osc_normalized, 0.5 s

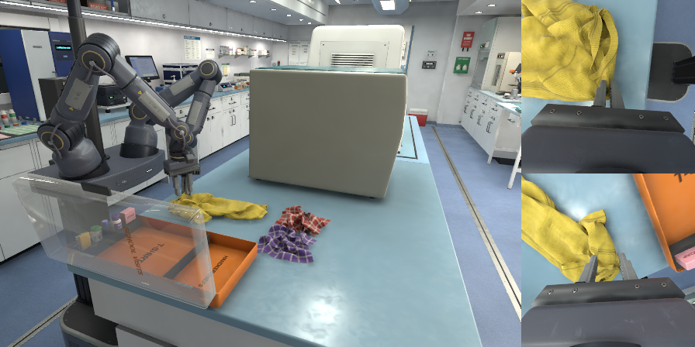R 420 -45 114, 1 3 -100, -48 -88 -3, 39. L 315 112 29, 16 -42 -89, -98 0 -18, 7. Base. Camera 1077 -946 579, -35 87 -34, 93 38 2

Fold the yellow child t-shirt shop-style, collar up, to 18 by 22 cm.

[0.179, -0.011, -0.039, -0.043, 0.026, 0.394, 0.29, 0.000, 0.000, 0.000, 0.000, 0.000, 0.000, 0.86, 0.000, 0.000, 0.000]
